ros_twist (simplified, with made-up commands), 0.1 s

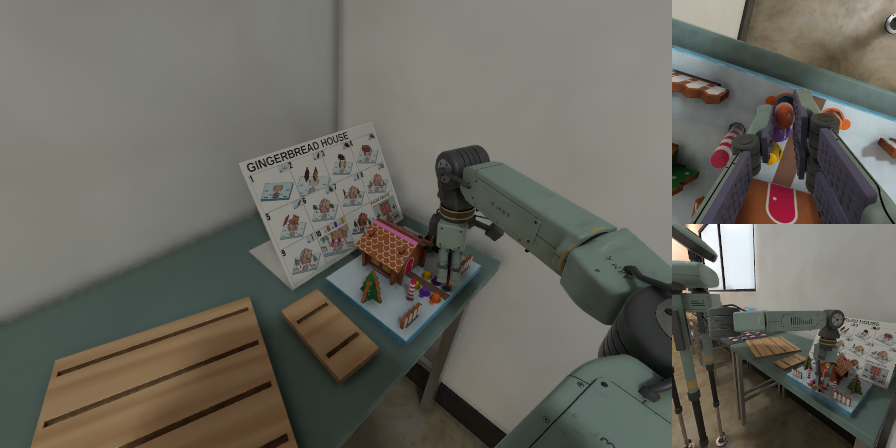R 660 -374 65, -8 -9 -99, -74 67 0, 14. Base. Camera 242 -20 539, 80 -19 -57, -23 -97 0

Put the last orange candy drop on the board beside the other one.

twist: {linear: {x: 0.000, y: 0.000, z: 0.000}, angular: {x: 0.00, y: 0.00, z: 0.00}}
gripper: {position: 0.010}
cmd_vel: {linear: {x: 0.000, y: 0.000}, angular: {z: 0.00}}
